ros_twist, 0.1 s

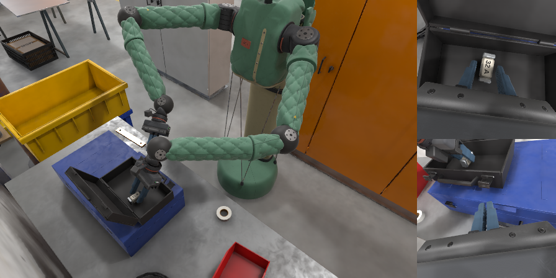R 921 18 161, 79 36 -50, 41 -91 0, 4. L 1100 153 157, 61 -8 -79, -13 -99 0, 40. Camera 1326 708 1021, -52 -46 -72, -66 75 0

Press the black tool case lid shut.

right_twist: {linear: {x: 0.000, y: 0.000, z: 0.000}, angular: {x: 0.00, y: 0.00, z: 0.00}}
right_gripper: {position: 0.007}
left_twist: {linear: {x: -0.028, y: -0.002, z: 0.184}, angular: {x: 0.00, y: 0.00, z: 0.00}}
left_gripper: {position: 0.040}
